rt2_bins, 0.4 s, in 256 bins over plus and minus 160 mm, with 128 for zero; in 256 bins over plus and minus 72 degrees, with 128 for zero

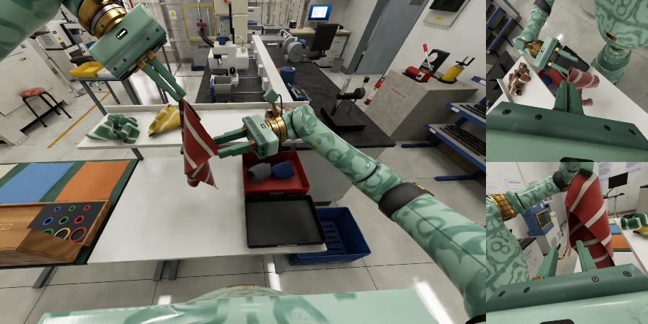R 394 33 432, -29 95 -8, 96 29 -1, 36. L 432 109 542, -19 -60 -78, -52 73 -44, 3. Base. Head -3 48. Camera 112 -4 688, 67 -3 -74, -5 -100 0

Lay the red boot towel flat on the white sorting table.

0 126 135 128 128 128 128 179 128 128 128 128 128 128 252 128 128 128 128 128
